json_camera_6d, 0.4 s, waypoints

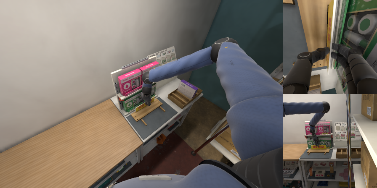R 42 81 1026, 0 45 89, -59 -72 37, 0, tips 0 -11 176, 15 10 177, -15 11 178. Base. Camera 1744, 0 -69 -72
{"arm": {"position": [0.042, 0.081, 1.026], "rotation": [-0.805, 0.528, -0.269, -0.593, -0.717, 0.366], "gripper": 0.000, "thumb": [0.000, -0.011, 0.176], "index": [0.015, 0.010, 0.177], "middle": [-0.015, 0.011, 0.178]}, "base": [0.000, 0.000, 0.000]}

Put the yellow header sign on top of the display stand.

{"arm": {"position": [0.060, 0.005, 0.913], "rotation": [-0.801, 0.538, -0.264, -0.599, -0.706, 0.379], "gripper": 0.000, "thumb": [0.000, 0.011, 0.165], "index": [0.015, -0.007, 0.170], "middle": [-0.015, -0.007, 0.170]}, "base": [0.000, 0.000, 0.000]}
